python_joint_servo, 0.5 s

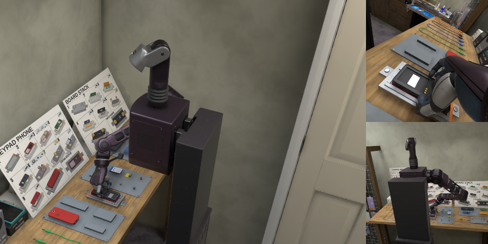R joints 28 45 -69 101 84 -56 -48, 283 -75 877, -30 0 -96, -1 100 1, 27, tips 13 12 91, 13 66 92, 5 38 54, -8 35 48, -18 35 44. Torso joints 829. Base. Camera -373 1086 2077, 25 -81 -53, -93 -34 9
arm.servo_j([0.491, 0.783, -1.204, 1.771, 1.473, -0.982, -0.830])
arm.gripper.move(0.027)
arm.move_thumb(0.013, 0.012, 0.091)
arm.move_index(0.013, 0.066, 0.092)
arm.move_middle(0.005, 0.038, 0.054)
arm.move_ring(-0.008, 0.035, 0.048)
arm.move_little(-0.018, 0.035, 0.044)
torso.move(0.829)
base.move(0.000, 0.000, 0.000)

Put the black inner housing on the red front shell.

arm.servo_j([0.491, 0.783, -1.204, 1.772, 1.471, -0.981, -0.828])
arm.gripper.move(0.033)
arm.move_thumb(0.013, 0.008, 0.093)
arm.move_index(0.013, 0.070, 0.093)
arm.move_middle(0.005, 0.038, 0.056)
arm.move_ring(-0.008, 0.035, 0.049)
arm.move_little(-0.018, 0.034, 0.045)
